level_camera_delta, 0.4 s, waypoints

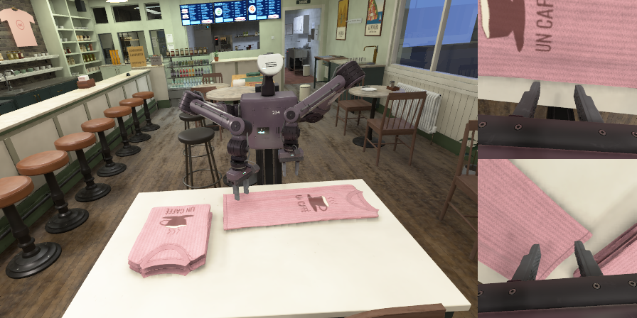R -28 598 952, 1 100 0, -65 0 -76, 48. L 208 626 1161, 0 100 0, -100 0 -4, 48. Base. Camera 752, -3 42 91, 100 7 0

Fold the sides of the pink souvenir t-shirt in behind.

R655534502500540500500 L502537504499500500500 B500500500
